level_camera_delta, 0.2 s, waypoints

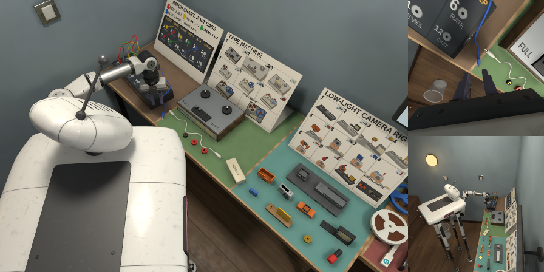R -228 1026 925, 5 99 -10, 100 -5 8, 28. Base. Camera 1129, -1 82 58, 100 1 0

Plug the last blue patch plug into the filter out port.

R507524499489494504500 B500500500
